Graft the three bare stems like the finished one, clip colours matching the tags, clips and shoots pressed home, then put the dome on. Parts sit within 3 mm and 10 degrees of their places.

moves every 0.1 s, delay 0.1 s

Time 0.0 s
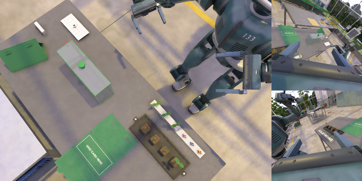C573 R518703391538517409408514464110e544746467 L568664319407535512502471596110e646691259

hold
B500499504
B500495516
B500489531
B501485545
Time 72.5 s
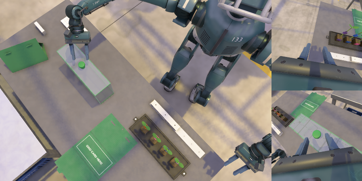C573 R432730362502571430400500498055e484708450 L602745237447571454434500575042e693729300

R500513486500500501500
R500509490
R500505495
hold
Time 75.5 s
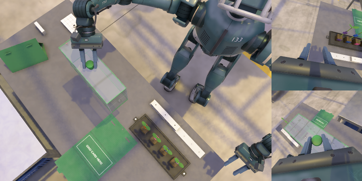C573 R456687331501571430400500498033e484689425 L602746237447571454434500575042e693729300

R538499464500500501500
R538499463
R537500464
R537500464e509489475
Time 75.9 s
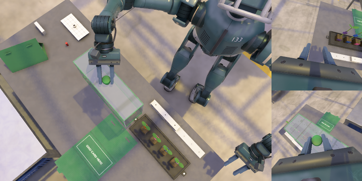C573 R473687315500572430400499499033e486687416 L602746237447571454434500575042e693729300

R537499464
R538498464
R538499464
R537500464500500501500
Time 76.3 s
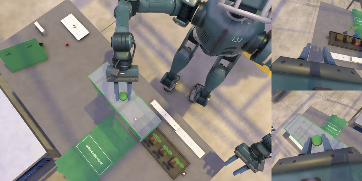C573 R490687299501572430400499498033e491682404 L602746237447571454434500575042e693729300

R537499464
R538499464
R537499464
R537499464
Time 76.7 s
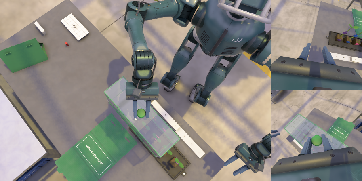C573 R507687283500572431400499498033e500679389 L602746237447571454434500575042e693729300

R537499464500501501500
R537501464
R534507467
R521526478500500499500
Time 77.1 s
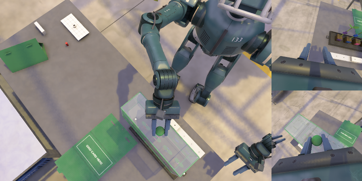C573 R524687267499573431400498499033e515677373 L602746237447571454434500575042e693729300

R507543489502500498500
R499552496503499498500
R498552498503499498500e486519501
R498549499503500499500
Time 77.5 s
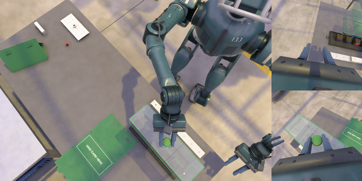C573 R529704260501574433400501499033e517684368 L602746237447571454434500575042e693729300

R499542499502500499500
R499528499502500499500
R499515500
R500506501
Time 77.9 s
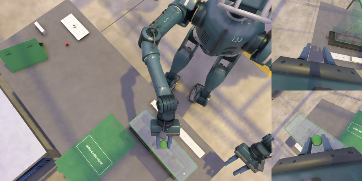C573 R528722259502576436400503499033e513691368 L602746237447571454434500575042e693729300

R500503501
R500501500
hold
hold
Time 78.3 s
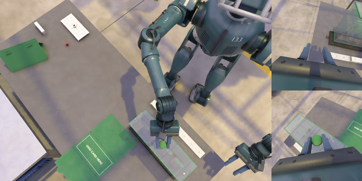C573 R528724259502577436400503499033e513692368 L602746237447571454434500575042e693729300

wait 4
R501507501500500498500
R502514502
R501516502500500498500
R500513501
